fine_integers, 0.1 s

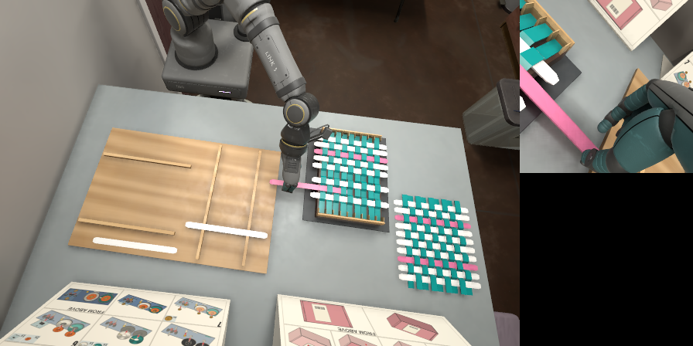R 508 344 44, -1 0 -100, 100 -4 -1, 13, tips 13 22 105, 13 57 105, 6 37 62. Base. Camera 717 257 690, -33 1 -94, -10 99 5
50751,34431,4419,-22619,-21708,154,1266,1257,2151,10470,1309,5668,10510,562,3686,6209,0,0,0

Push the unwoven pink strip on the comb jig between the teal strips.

50588,32019,4363,-22629,-21839,42,1260,1283,2188,10474,1303,5591,10505,560,3688,6220,3,6,0
